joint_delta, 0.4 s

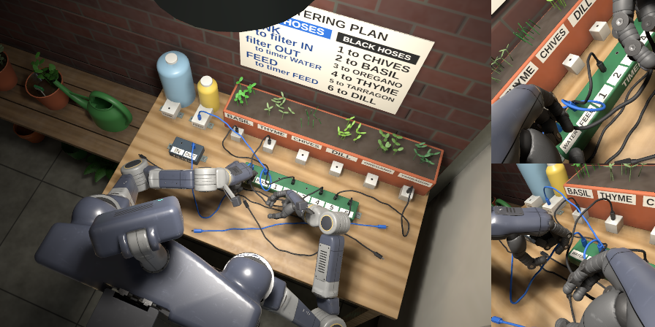R joints 86 52 -74 112 102 -85 20, 352 -180 1021, -39 67 -63, 91 38 -17, 28, tips 15 26 124, 23 68 125, 6 69 125, -10 40 66, -21 39 60. L joints 11 51 -68 111 26 -92 49, 413 -64 971, 1 -8 -100, -89 45 -4, 10, tips 17 -29 107, 18 -64 108, 6 -43 74, -10 -40 66, -21 -39 59. Torso joints 587. Base. Camera -105 -300 2372, 39 17 -91, 37 -93 -2

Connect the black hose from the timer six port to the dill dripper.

R482455533374572492358500t500500500i500500500m500500500r500500500l500500500 L511425388452395555532501t500500500i500500500m500500500r500500500l500500500 B500500500
